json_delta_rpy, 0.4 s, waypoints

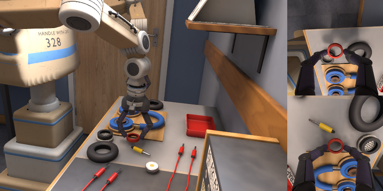R 434 -160 27, -1 0 -100, -100 0 1, 41, tips 0 -28 146, 0 30 147. L 372 221 55, 0 -1 -100, 100 1 0, 42, tips 0 30 146, 0 -28 146. Base. Camera 557 -835 419, -14 93 -34, 98 17 6

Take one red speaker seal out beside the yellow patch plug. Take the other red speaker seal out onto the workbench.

{"right": {"position": {"x": 0.1, "y": 0.8, "z": -15.8}, "rotation": {"roll": 0.0, "pitch": -0.4, "yaw": 0.0}, "grip": 0.21, "thumb": {"thumb_x": 0.0, "thumb_y": 3.0, "thumb_z": 0.0}, "index": {"index_x": 0.0, "index_y": -5.5, "index_z": -1.4}}, "left": {"position": {"x": 0.5, "y": 12.1, "z": -43.5}, "rotation": {"roll": 0.3, "pitch": 0.1, "yaw": 0.0}, "grip": 0.22, "thumb": {"thumb_x": 0.0, "thumb_y": -2.7, "thumb_z": -1.1}, "index": {"index_x": 0.0, "index_y": 3.0, "index_z": -1.0}}}
